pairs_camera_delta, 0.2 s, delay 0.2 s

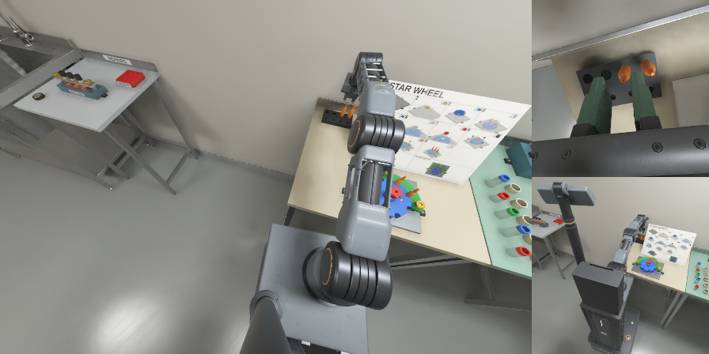R 369 -353 790, 16 12 98, 92 34 -19, 24. Base. Head 12 60. Camera 638, 0 -50 -87

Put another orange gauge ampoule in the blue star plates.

position x=+2 y=+1 z=+3 rotation rx=+0.2 ry=+0.4 rz=-0.2 | base forward=+0 left=+0 turn_left=+0.0
